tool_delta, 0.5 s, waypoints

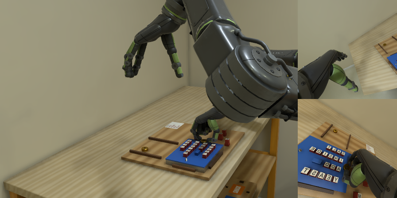R 177 477 1063, -7 99 -11, -77 2 63, 10, tips 17 29 106, 18 64 107, 6 43 71, -10 41 63, -21 40 57. L 9 146 744, 0 100 0, 91 0 -41, 96, tips 15 12 123, 21 -106 124, 4 -106 125, -13 -107 122, -28 -104 102. Base. Camera 515, -1 27 96, 100 5 0

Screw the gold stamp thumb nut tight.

R500500501500499579498t500500500i500500500m500500500r500500500l500500499 L500500500500500500500 B499500500
